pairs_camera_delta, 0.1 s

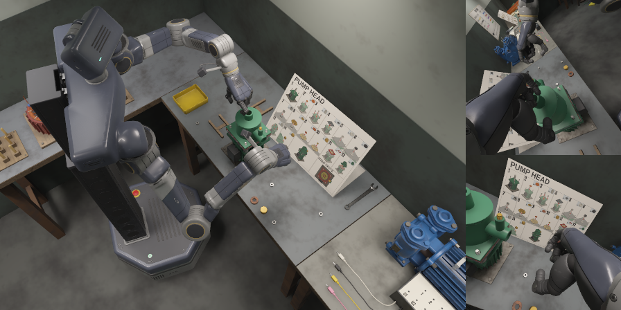R 138 15 1429, -12 31 94, 83 -48 27, 23, tips 16 21 107, 17 73 108, 6 44 74, -10 40 66, -22 39 60. L 14 -172 1476, -1 55 83, -61 -67 43, 31, tips 16 -15 107, 16 -78 107, 6 -43 74, -10 -40 66, -21 -39 59. Base. Camera 1466, -3 -52 -86

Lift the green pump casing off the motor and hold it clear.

R: position x=+3 y=-4 z=-4 rotation rx=-0.2 ry=-0.6 rz=-1.5 grip=+1 thumb thumb_x=+0 thumb_y=+0 thumb_z=+1 middle middle_x=+0 middle_y=+0 middle_z=+0 little little_x=+0 little_y=+0 little_z=+0 | L: position x=+35 y=+1 z=-22 rotation rx=+1.7 ry=+3.1 rz=+0.4 grip=-1 thumb thumb_x=-1 thumb_y=+0 thumb_z=+0 index index_x=+0 index_y=+0 index_z=+0 middle middle_x=+0 middle_y=+0 middle_z=+0 ring ring_x=+0 ring_y=+0 ring_z=-1 little little_x=+0 little_y=+0 little_z=+0 | base forward=+0 left=+0 turn_left=+0.0
